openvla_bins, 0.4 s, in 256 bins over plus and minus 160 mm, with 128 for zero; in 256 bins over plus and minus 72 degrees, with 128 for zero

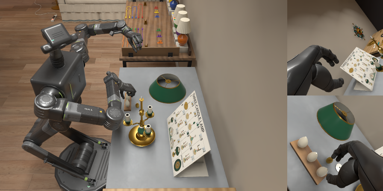R -110 4 1569, 1 73 68, 89 -31 33, 42, tips 15 18 125, 24 75 125, 6 75 125, -10 40 66, -22 39 59. L -40 -300 1487, 40 92 5, -39 12 91, 40, tips 15 -19 125, 23 -74 126, 6 -74 125, -10 -40 66, -21 -39 60. Base. Camera 1197, 0 -73 -69

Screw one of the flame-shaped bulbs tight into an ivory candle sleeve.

125 135 134 128 128 128 110 128 128 128 128 128 128 128 128 128 128 128 128 128 128 128 128 128 128 128 128 128 106 128 128 128 128 128 128 128 128 128 128 128 128 128 128 128 128 128 128
